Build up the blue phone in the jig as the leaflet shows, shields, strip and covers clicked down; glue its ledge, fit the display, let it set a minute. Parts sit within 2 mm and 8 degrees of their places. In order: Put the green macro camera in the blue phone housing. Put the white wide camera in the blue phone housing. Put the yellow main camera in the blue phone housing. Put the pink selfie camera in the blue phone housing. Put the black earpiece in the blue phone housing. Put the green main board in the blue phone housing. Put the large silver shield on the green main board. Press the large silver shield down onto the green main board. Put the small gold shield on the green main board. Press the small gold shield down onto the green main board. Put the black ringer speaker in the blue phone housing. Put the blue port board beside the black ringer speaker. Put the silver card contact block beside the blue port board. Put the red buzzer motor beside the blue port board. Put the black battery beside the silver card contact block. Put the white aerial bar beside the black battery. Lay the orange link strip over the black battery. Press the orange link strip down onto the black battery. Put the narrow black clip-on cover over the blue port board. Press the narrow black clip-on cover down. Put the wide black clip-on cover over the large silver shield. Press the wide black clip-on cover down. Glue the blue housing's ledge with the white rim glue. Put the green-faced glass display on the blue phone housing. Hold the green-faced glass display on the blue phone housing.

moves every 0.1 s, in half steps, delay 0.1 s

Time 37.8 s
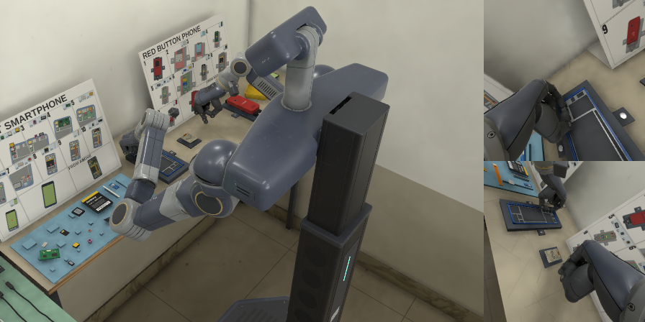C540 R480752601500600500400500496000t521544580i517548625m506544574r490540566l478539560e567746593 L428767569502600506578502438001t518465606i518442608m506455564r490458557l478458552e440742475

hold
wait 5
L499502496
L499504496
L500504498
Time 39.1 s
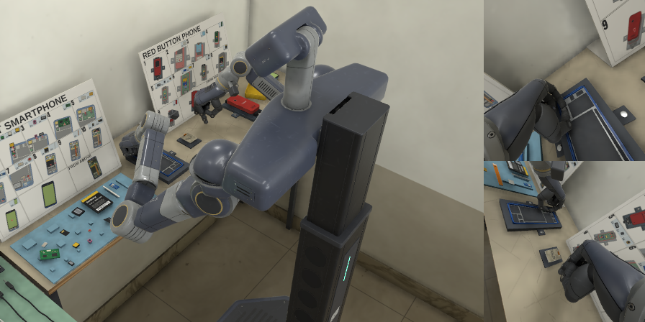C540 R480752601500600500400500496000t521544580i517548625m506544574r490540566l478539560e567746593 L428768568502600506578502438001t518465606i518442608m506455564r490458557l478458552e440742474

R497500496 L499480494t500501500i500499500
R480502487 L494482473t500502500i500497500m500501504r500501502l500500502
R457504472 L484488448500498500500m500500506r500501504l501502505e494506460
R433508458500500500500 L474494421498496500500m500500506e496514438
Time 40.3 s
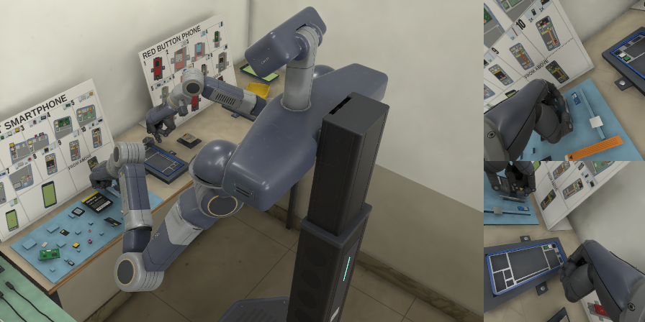C540 R440758579501600500400501496000t521544580i517548625m506544574r490540566l478539560e535739595 L413764524501600503583501444005t518468606i518438608m506456574r490459564l478460559e449752440

R451504471 L468498396496494501500r500501501e542506443
R476502486 L468498396496494501500e540502447
L468498396496494501500e542502455
R502498500 L468498398498494500500e539502462
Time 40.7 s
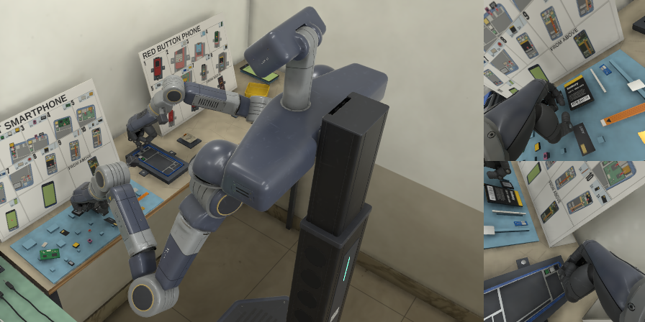C540 R429759572501600500400501496000t521544580i517548625m506544574r490540566l478539560e525735592 L405764501500600502585501448005t518468606i518438608m506456574r490460566l479461560e459754427

L471500401498496500500e535500464
L475504419496496501500
L481506440
L491504469
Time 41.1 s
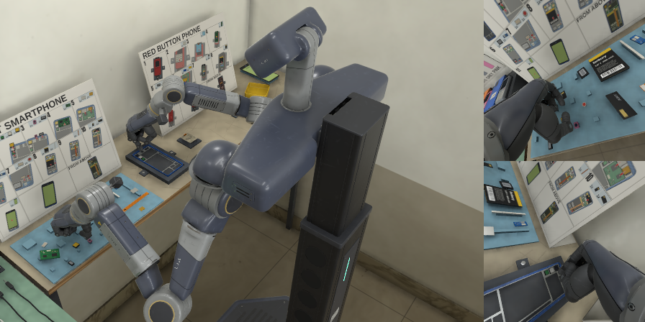C540 R429759572500600500400500496000t521544580i517548625m506544574r490540566l478539560e525736592 L399765480500600501587500451005t518468606i518438608m506456574r490460566l479461560e468755420

L501500492500498500500
hold
hold
hold
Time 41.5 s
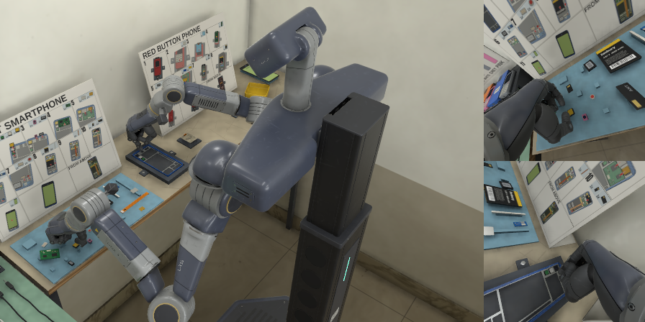C540 R429759572500600500400500496000t521544580i517548625m506544574r490540566l478539560e525736592 L397765476500600500588500452005t518468606i518438608m506456574r490460566l479461560e469755419

hold
L502498502
hold
L502498502
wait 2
R503508491 L506506501
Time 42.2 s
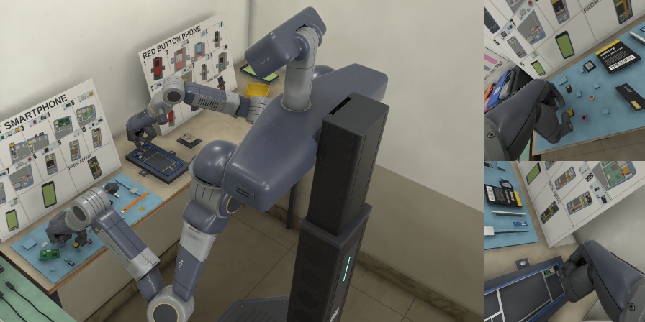C540 R429759572500600500400500496000t521544580i517548625m506544574r490540566l478539560e525736592 L397765477500600500588500452005t518468606i518438608m506456574r490460566l479461560e469755419

R503516483 L509514505500502500500
R504518487 L507518505
R503514495 L504516501
R502512500 L504512501
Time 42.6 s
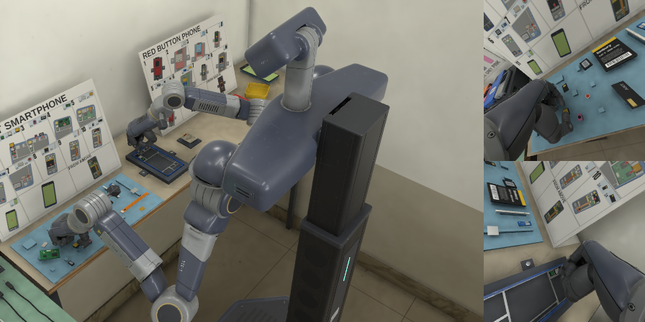C540 R429763570500600500400500496000t521544580i517548625m506544574r490540566l478539560e526738591 L398769477500600500587500451005t518468606i518438608m506456574r490460566l479461560e472757421

R502508502 L504508499
R502504500
Ri500501500 L502500500
hold
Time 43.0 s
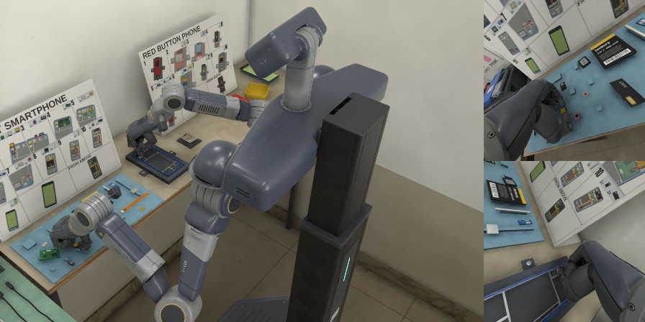C540 R429764570500600500400500496000t521544580i517547624m506544574r490540566l478539560e526738590 L398770477500600500587500451005t518468606i518438608m506456574r490460566l479461560e473758421

Lt500496500i500504500
Ri499502501 Li500505500
R504502499 Lt499496500i500505500
Ri499503501 Lt500501500i500501500
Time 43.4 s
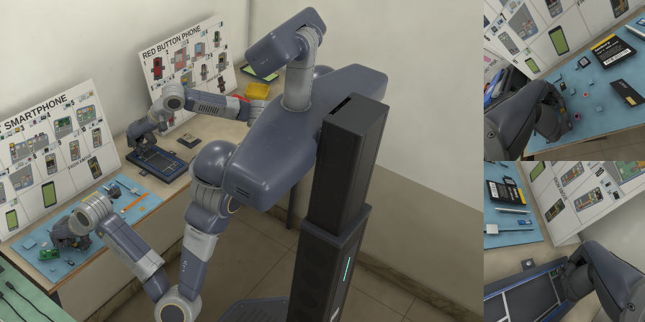C540 R428764570500600500400500496000t521544580i517547624m506544574r490540566l478539560e526738590 L398770477500600500587500451002t518465607i518440608m506456574r490460566l479461560e473758421

Lt500499498i500503498m500500499r500500499l500500499
Lt501498497i501504497m500500497r500500497l500500497
L502498500t501496498i501504498l501500497
L502494500m500500497r500500497
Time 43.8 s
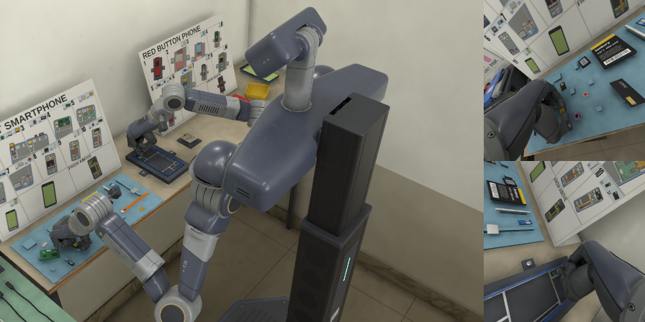C540 R429764570500600500400500496000t521544580i517547624m506544574r490540566l478539560e526738590 L398770477500600500587500451002t518466606i518441608m506456572r490460564l479461558e473758421

Ri499503501 L502488500t500496499m500500497r500500497l501499497
L502482502m500500497
L502482502m500500497r500500497
L502488500t500496498m500500497r500499498l500500498
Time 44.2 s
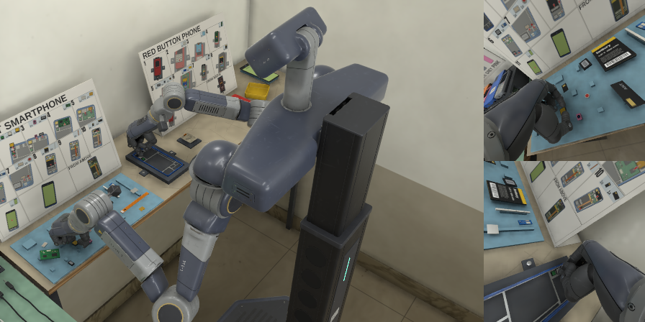C540 R429764570500600500400500496000t521544580i517547624m506544574r490540566l478539560e526738590 L398767477500600500587500451002t518466606i519441608m506456569r490460561l479460555e471757421

L502494500
Lm500500497r500499498l500499498
hold
hold
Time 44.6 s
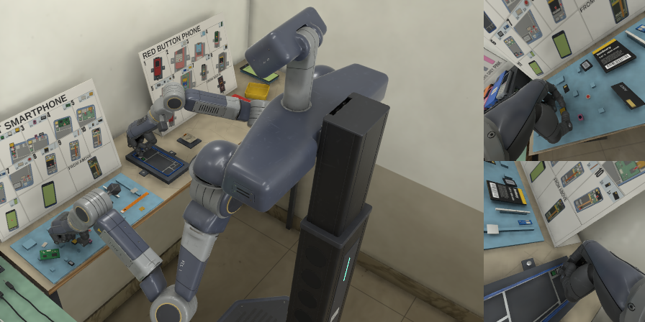C540 R429764570500600500400500496000t521544580i517547624m506544574r490540566l478539560e526738590 L398766477500600500587500451002t518466606i519441608m506456564r491459558l479459552e470756420

Lm500499500r499499499l500499500
Ri499503501 L502498502
R502494502 L512490514
R504482501 L527482532e484494502
R520474511i500501500 L545482556502502500500
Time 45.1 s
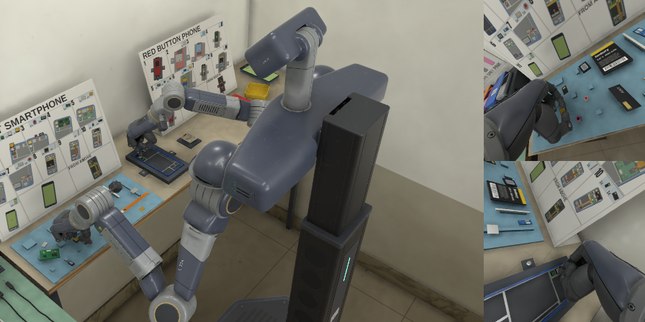C540 R429763570500600500400500496000t521544580i517550625m506544574r490540566l478539560e526738590 L400765479500600500587500451003t518466606i519441608m506455565r490458557l478458552e470756421

R540472522i500498499 L558490574
R565478539 L566496585502504498500
R585482552i500498500e570514522 L568498587502504498500e477506534
R594486558i500498499 L568498587502504498500e471502537
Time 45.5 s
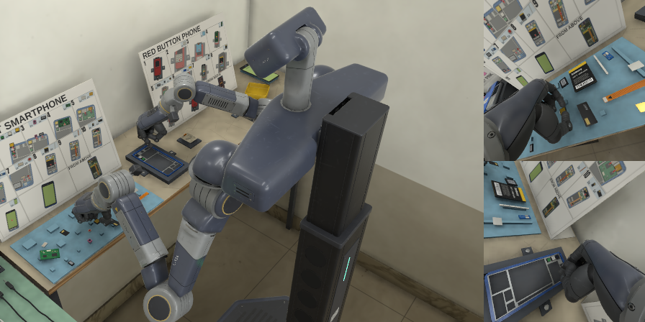C540 R439758576500600500400500496000t521544580i517548624m506544574r490540566l478539560e532739593 L412764496501600501586500449003t518466606i519441608m506455565r490458557l478458552e467757426

R596486558i500498500 L566498587502504500500e466500544
R596486556 L560500590502504500500e459498551
R594486558i500499500 L555500591504504497500e452492558
R594488558i500501500 L545500596e448486567
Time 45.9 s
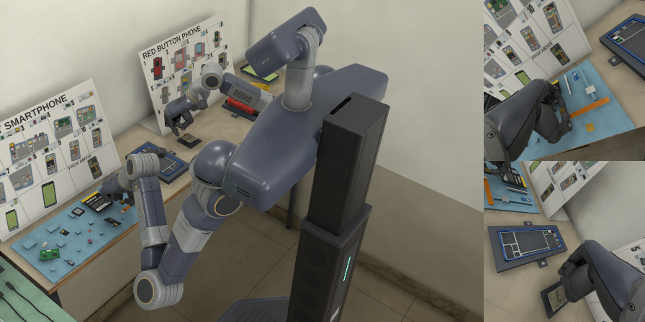C540 R459755589499600500400499496000t521544580i517547624m506544574r490540566l478539560e550743596 L426764515502600502585500447003t518466606i519441608m506455565r490458557l478458552e459757435

R594488556 L536500600504502499500e449480573
R578488547 L524498604504504499500
R558490534i500499500 L514498605
R533494519 L500498605504504497500
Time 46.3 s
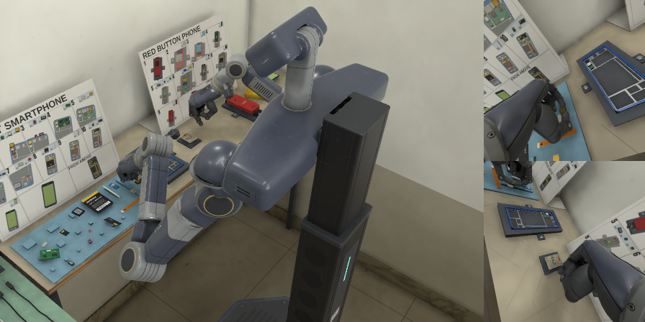C540 R478752601499600500400499496000t521544580i517548624m506544574r490540566l478539560e566746593 L432764541503600504583500445003t518466606i519441608m506455565r490458557l478458552e446752456

Ri500499500 L490498605504506497500
Ri500501500 L479498600
L473498597504504499500e477456570
L472498581
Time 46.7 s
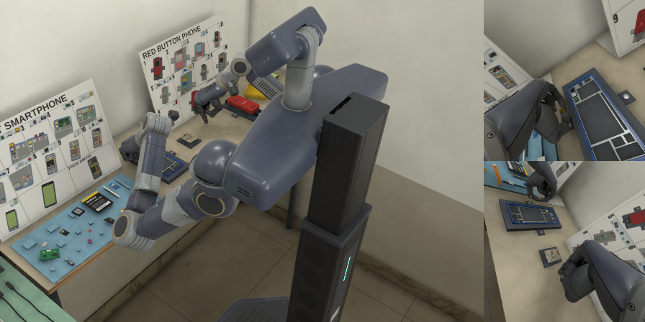C540 R480752602500600500400500496000t521544580i517546624m506544574r490540566l478539560e567746593 L429764561505600505582499443003t518466606i519441608m506455565r490458557l478458552e441746469

L477498558
L487502530
L493510507
L497512496
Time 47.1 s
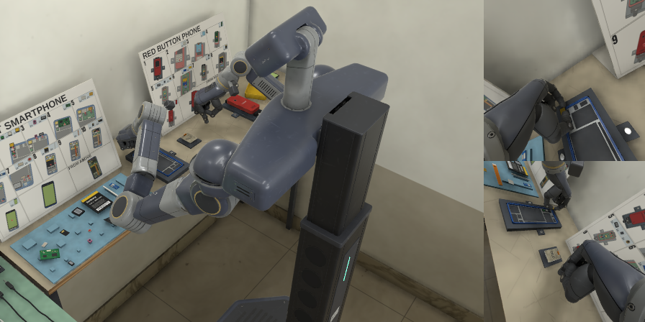C540 R480752602500600500400500496000t521544580i518546624m506544574r490540566l478539560e567746593 L425764572505600506581499442003t518466606i519441608m506455565r490458557l478458552e439739479

L499510496
L502506498502502500500
hold
hold
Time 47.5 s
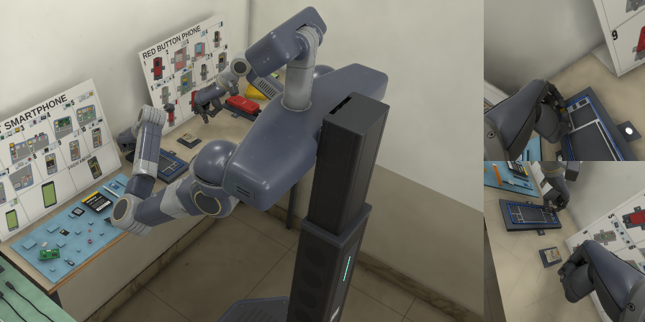C540 R480752602500600500400500496000t521544580i518546624m506544574r490540566l478539560e567746593 L425766572505600507581500441003t518466606i519441608m506455565r490458557l478458552e440741478

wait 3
L499500494
hold
L499498496
hold
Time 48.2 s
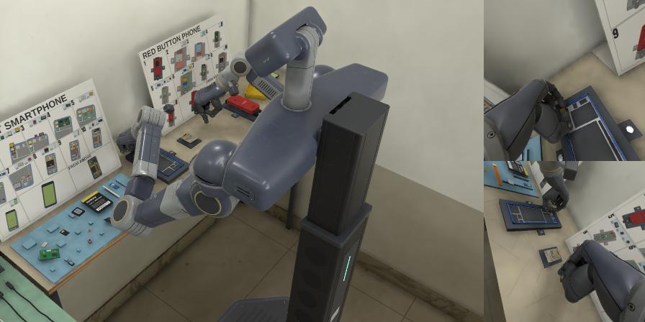C540 R480752602500600500400500496000t521544580i518546624m506544574r490540566l478539560e567746593 L425766571505600507581500441003t518466606i519441608m506455565r490458557l478458552e440741477

hold
L500502498
L500506498500498500500
hold
Lt501497498i500503499
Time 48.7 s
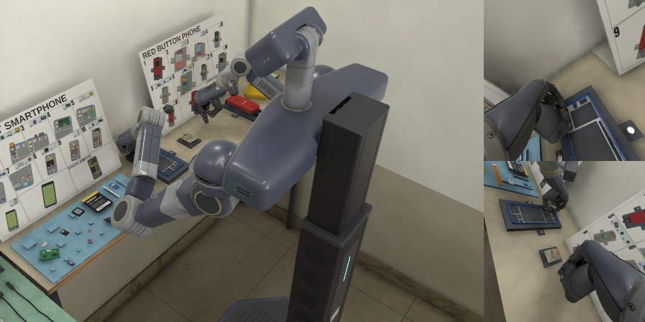C540 R480752602500600500400500496000t521544580i518546624m506544574r490540566l478539560e567746593 L425767571505600507581500442003t518466606i519441608m506455565r490458557l478458552e440741477

Lt500499500i500501500
L502496498t500501500i500499500
L502488498t500503501i500498500
R497500494 L503482495t500501500i500499500
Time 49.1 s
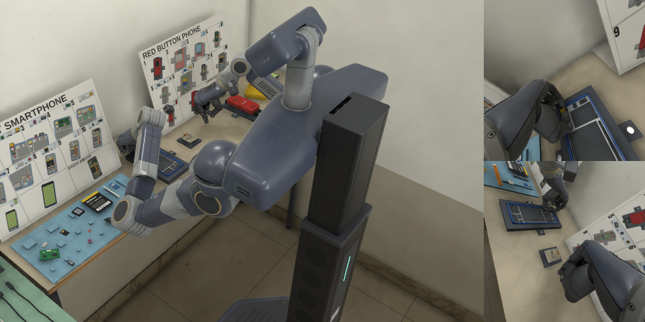C540 R480752602500600500400500496000t521544580i518546624m506544574r490540566l478539560e567746593 L425767571505600507581500442003t518466606i518441608m506455565r490458557l478458552e440741478

R477502485 L512484476i500499500m500501504r500500502l500501502
R454504475 L525490450500502502500m500500506r500500504
R427508463 L537496423498502502500m500501507r500501503l501502504e508528446
R410510453 L546500408m500500505r500503504l500501502e515534437
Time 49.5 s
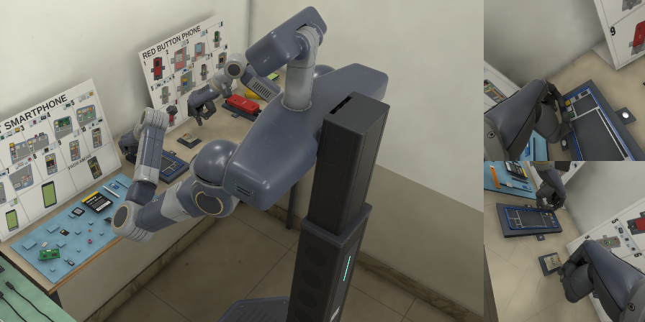C540 R470754597500600500400500496000t521544580i518546624m506544574r490540566l478539560e560744595 L430764562504600506581501441004t518467606i518440608m506456570r490459560l478460555e441745471

R403510448 L549500401498500502500m500501504r500502504l500500502e526540431
R403510448 L549500399m500500502l500500502e534540430
R403512448 L540500395496502503500
R403512450 L530500390r500499501l500500502
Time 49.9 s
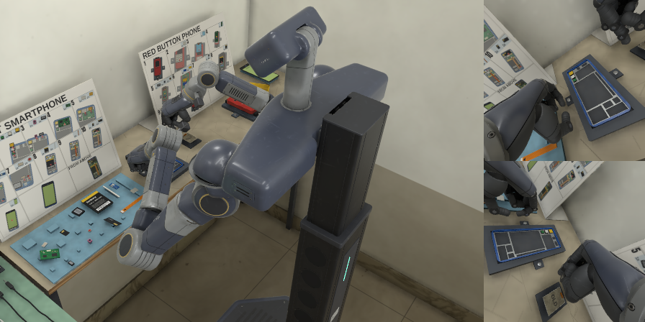C540 R451756588501600500400501496000t521544580i518546624m506544574r490540566l478539560e547741596 L439764543502600506581502441004t518467606i518440608m506457574r490461564l478460557e446751459

R403512450 L509500389496502501500r500499501e558532414
R408510454 L489500390496502503500r500499501l501500501e561522410
R425508461 L468500396r500500501e561512414
R447506472 L450500402496502503500r500500501e557504422
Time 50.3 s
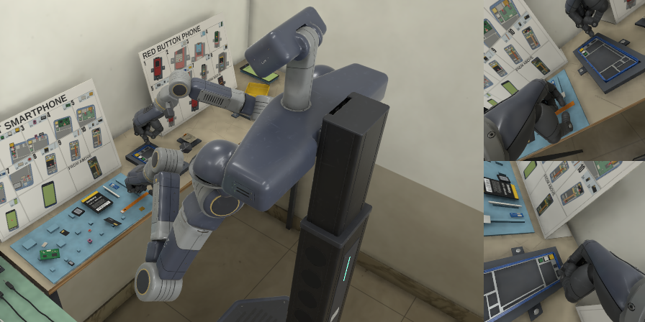C540 R431759577501600500400501496000t521544580i518546624m506544574r490540566l478539560e529736594 L439764520500600505580503440004t518467606i518440608m506457574r490460565l478460559e459759440

R472502486 L440500410l500501501e544494430
L434500415e533488438
L430498416498500502500e526484447
L428498416497500505500e521482452
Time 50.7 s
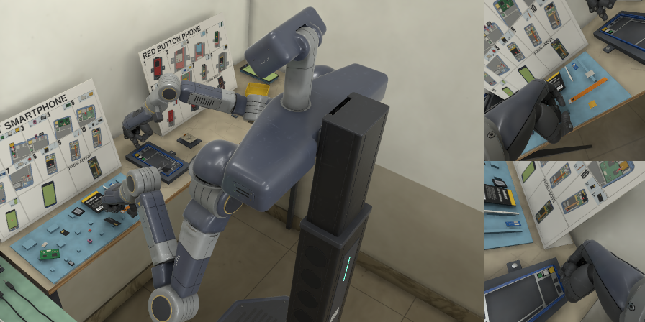C540 R425759575500600500400500496000t521544580i518546624m506544574r490540566l478539560e523734592 L425764501499600504579503439004t518467606i518440608m506457574r490460566l478461559e470758425

L430498416
L433498419
L445498434500500502500
L462498453498502502500
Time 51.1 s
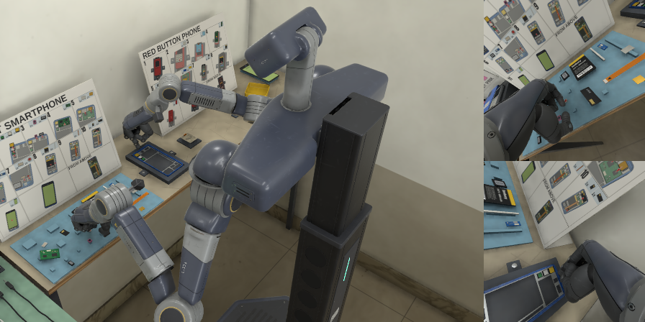C540 R425759575500600500400500496000t521544580i518546624m506544574r490540566l478539560e523734592 L410763483498600503579503439004t518467606i518440608m506457574r490460566l478461560e474754415

L482498476
L495498493
hold
hold
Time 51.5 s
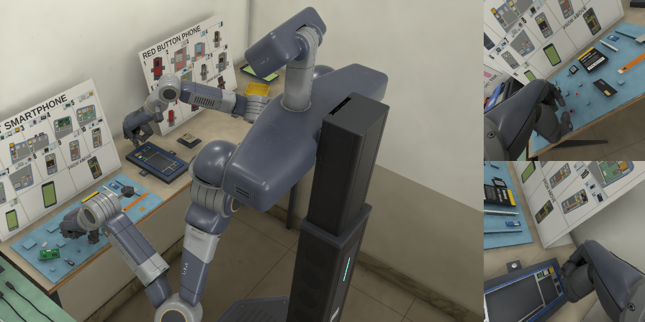C540 R425759575500600500400500496000t521544580i518546624m506544574r490540566l478539560e523734592 L406763478497600502579504438004t518467606i518440608m506457574r490460566l478461560e474753413

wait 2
L505498503
R504498501 L505500503
L505500503
R502500502
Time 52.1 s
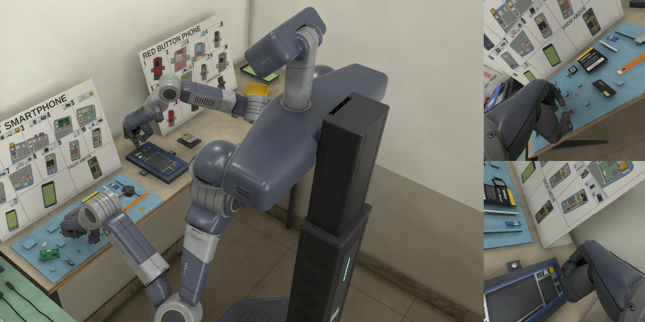C540 R426759575500600500400500496000t521544580i518546624m506544574r490540566l478539560e523734592 L406764479497600502579504438004t518467606i518440608m506457574r490460566l478461560e474753413

hold
hold
R502506490 L504506501500498500500
R503514481 L505514503500496502500
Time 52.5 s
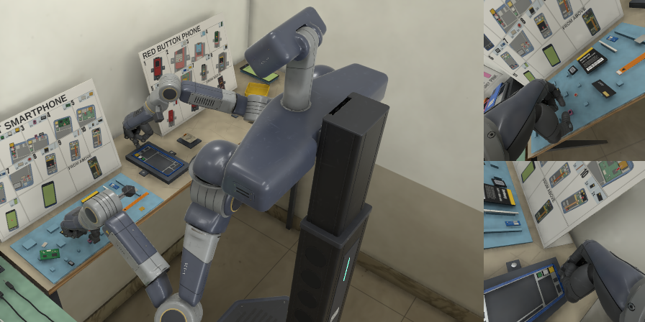C540 R425759575500600500400500496000t521544580i518546624m506544574r490540566l478539560e523734592 L406764479497600502579504438004t518467606i518440608m506457574r490460566l478461560e474753413

R503516483 L505518503
R503514493 L505516503500498500500e510504502
R502512500 L502512502
R502510502 L502508500
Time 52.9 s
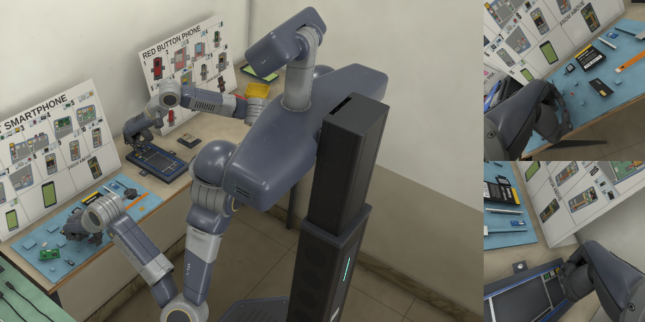C540 R426763572500600500400500496000t521544580i518546624m506544574r490540566l478539560e524736590 L407768480497600502580504440004t518467606i518440608m506457574r490460566l478461560e477755415

hold
Ri500502501 L504500499
Lt499496500i500505500
Ri499502501 Lt499495500
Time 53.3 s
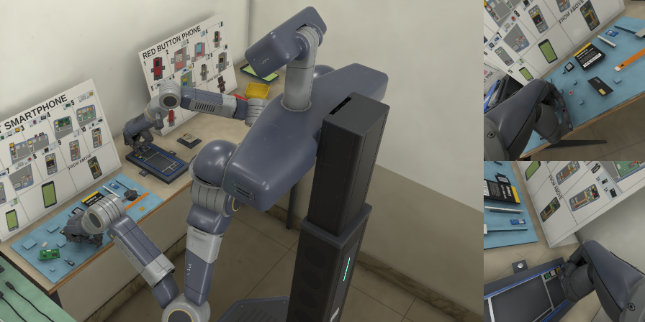C540 R425764572500600500400500496000t521544580i518546624m506544574r490540566l478539560e524737590 L407769480497600502580504440003t518467606i518440608m506457574r490460566l478461560e478755415

Ri499503501 Lt500496500i501505500
Lt500502499i500501499
Ri499503501 Lt501499498i501503497m500500499r500500499l501500499
Ri499503501 Lt501498498i501504497m500500497r500500497l501500497
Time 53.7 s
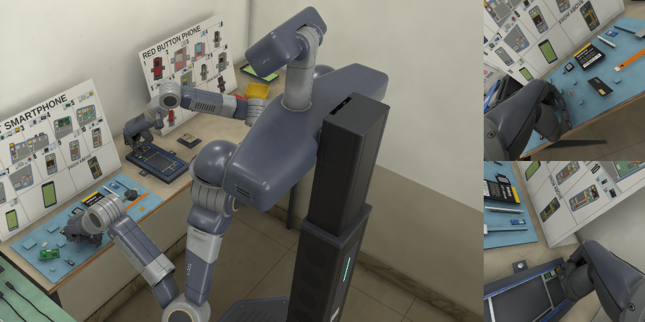C540 R426764572500600500400500496000t521544580i517547624m506544574r490540566l478539560e524737590 L407768480497600502580504440001t517465606i519443608m507457574r490460566l478461560e478755415

Ri499504501
L502494500t500496498i500503499m500500497r500500497
L502488500m500500497r500500497l501500497
Ri499505501 L502482500m500500497
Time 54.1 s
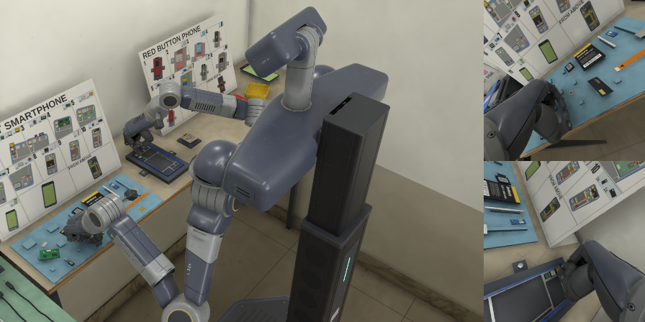C540 R426764572500600500400500496000t521544580i517547624m506544574r490540566l478539560e524737590 L407768480497600502580504440000t518466606i519444608m507456570r490460563l479461557e478755415

L502480500i501504498m500500497r500500497
Lm500500497r500499497l500499498
Ri499506502
L502498500m500499498
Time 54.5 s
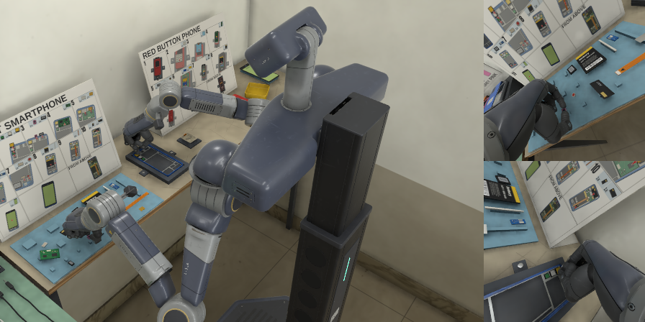C540 R426764572500600500400500496000t521544580i517547624m506544574r490540566l478539560e524737590 L407765480497600502580504440000t517465606i519444608m507456567r490460559l479460554e475754414

hold
Lm500499499r500499499l500499499
hold
L500500500
Ri499503501 Lr499499499
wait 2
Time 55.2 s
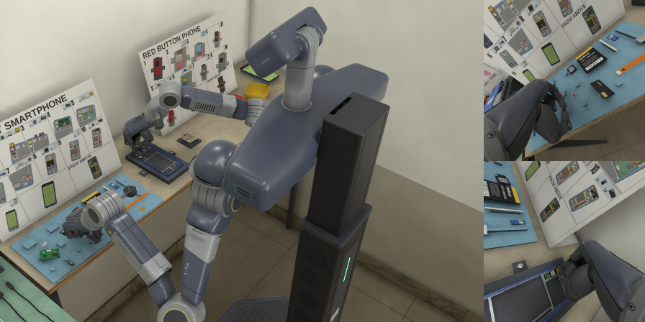C540 R426763572500600500400500496000t521544580i517549625m506544574r490540566l478539560e524737590 L407765480497600502580504440001t517465606i519444608m507455565r490458557l479459552e475754414

Ri499502501 L502498500
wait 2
R504502499i499503501 L503498504
R504492499 L509494521
R506482501 L517490544502500500500
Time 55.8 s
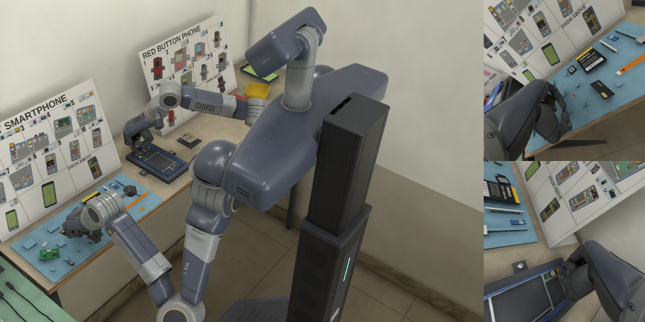C540 R426763572500600500400500496000t521544580i517550625m506544574r490540566l478539560e524737590 L407765480497600502580504440001t517465606i519444608m507455565r490458557l479459552e475754414

R522474513i500498499e513492516 L525492569
R546472525i501496499 L530496588502500500500
R575478539 L533498596e444498541
R593484548 L535498598502500500500e441494548
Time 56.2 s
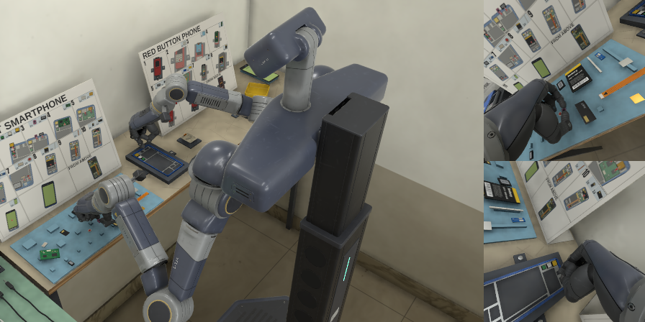C540 R432758576500600500400500496000t521544580i517549625m506544574r490540566l478539560e527736593 L412764496497600503580504440001t517465606i519444608m507455565r490458557l479459552e468755419

R601486553 L535498598e442494556
R601486553 L533498596502500498500e443494563
R599486553 L533498596e446490569
R599486553 L531500596502498500500e449488573
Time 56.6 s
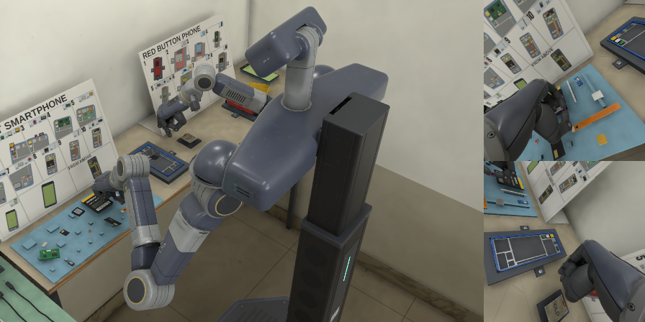C540 R453755587499600500400499496000t521544580i517548625m506544574r490540566l478539560e545741596 L419764518499600504580503440001t517465606i519444608m507455565r490458557l479459552e455753431

R601486553 L529500597504498499500e453484576
R597488550 L527498597e458480579
R579490540 L523498598e465478584
R557492530 L519498598502500500500e471476585
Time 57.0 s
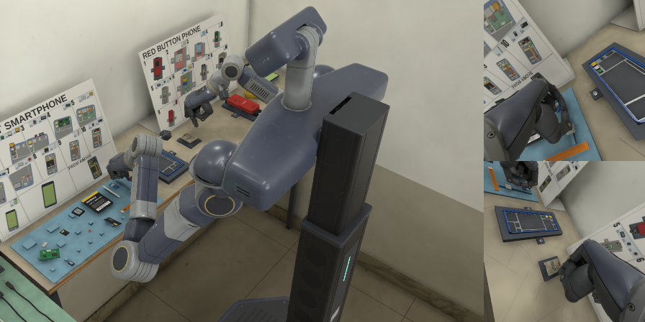C540 R474753599499600500400499496000t521544580i517548625m506544574r490540566l478539560e562745594 L425764539499600505581504441001t517465606i519444608m507455565r490458557l479459552e444749448

R531496515 L515498599504500499500e477472587
L511498599504500499500e483470586
L509498598504500499500e491468584
L506498592e496468580
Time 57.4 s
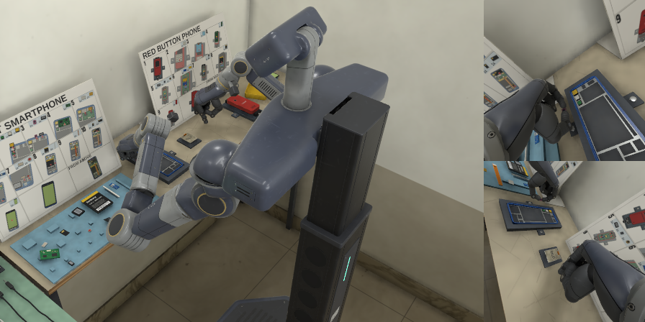C540 R480752602500600500400500496000t521544580i517548625m506544574r490540566l478539560e567746593 L427764561500600506581504441001t517465606i519444608m507455565r490458557l479459552e439743467

R502498498 L503498574504500499500e502472562
L500498553
L498504525
L499510504
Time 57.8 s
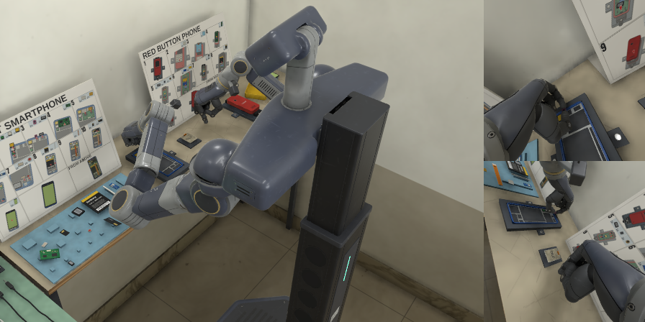C540 R480752602500600500400500496000t521544580i517548625m506544574r490540566l478539560e567745593 L428763577501600508581504442001t517465606i519444608m507455565r490458557l479459552e439737481

L499512496
L499510496t501496498
hold
hold
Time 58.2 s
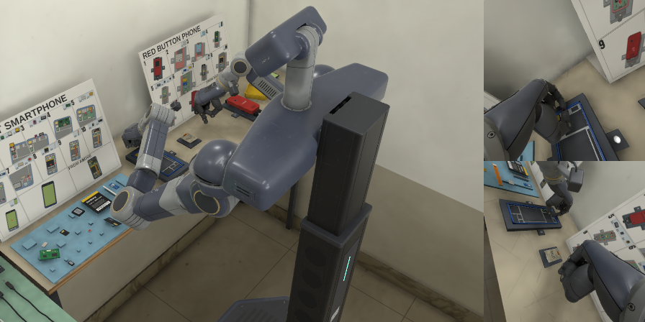C540 R480752602500600500400500496000t521544580i517548625m506544574r490540566l478539560e567745593 L428766577500600508581504441001t518465606i519444608m507455565r490458557l479459552e439738482

hold
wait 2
R499498496 L501500496
L501500494
hold
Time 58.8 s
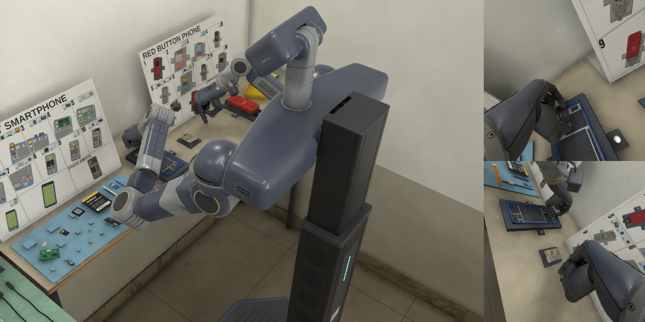C540 R480752602500600500400500496000t521544580i517548625m506544574r490540566l478539560e567745593 L428766577500600508581504442001t518465606i519444608m507455565r490458557l479459552e439738481

hold
hold
L500502500
L500506500
L500504498500500498500
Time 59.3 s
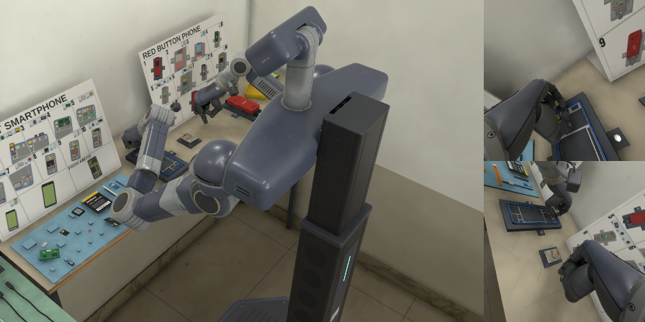C540 R479752601500600500400500496000t521544580i517548625m506544574r490540566l478539560e567745593 L428766576500600508581504442001t518465606i519444608m507455565r490458557l479459552e439738481

Lt501497499i500503499
L500498498500500500500t500499500i500501500
Lt500501500i500499500
Lt500503500i500497500
